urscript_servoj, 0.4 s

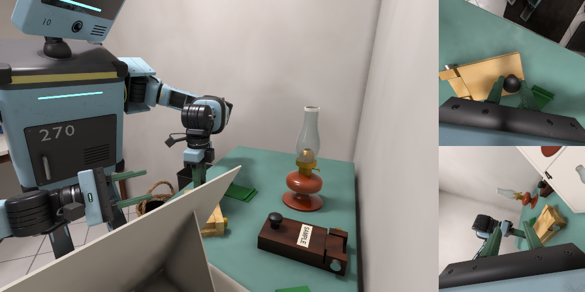R joints 70 38 -66 105 136 -15 164, 504 18 1018, 28 96 2, 47 -12 -87, 44. L joints 85 47 -66 113 75 -100 89, 448 226 925, 0 0 -100, -47 88 0, 32. Torso joints 449. Base. Camera 983 -201 1283, -68 65 -33, 70 72 -1
servoj([1.2179, 0.6545, -1.1513, 1.8345, 2.3657, -0.2572, 2.8630]) # right
rq_move(152) # right
servoj([1.4846, 0.8220, -1.1566, 1.9726, 1.3118, -1.7511, 1.5490]) # left
rq_move(180) # left
set_torso([0.449])
set_base([0.000, 0.000, 0.0000])

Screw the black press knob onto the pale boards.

servoj([1.4775, 0.8217, -1.1593, 1.9701, 1.3036, -1.7449, 1.5462]) # left
rq_move(255) # left
set_base([0.000, 0.000, 0.0001])
